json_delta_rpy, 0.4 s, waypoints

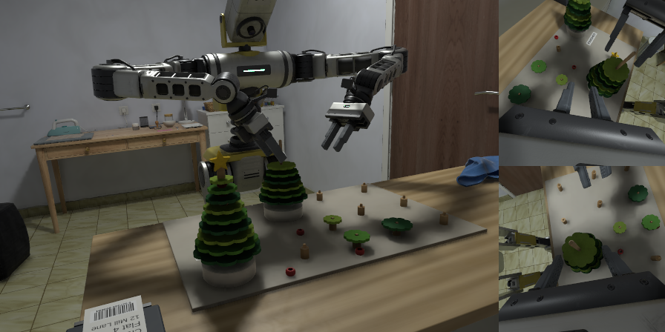R 406 -81 183, 1 55 -83, 100 -2 0, 73. L 462 57 196, 18 -68 -71, -97 -26 0, 29. Base. Camera 1219 -460 377, -91 34 -24, 37 93 -6

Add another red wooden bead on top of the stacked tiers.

{"right": {"position": {"x": 77.5, "y": -3.2, "z": -13.9}, "rotation": {"roll": 7.2, "pitch": 0.0, "yaw": 0.9}, "grip": 0.27}, "left": {"position": {"x": 0.1, "y": -0.1, "z": -0.1}}}
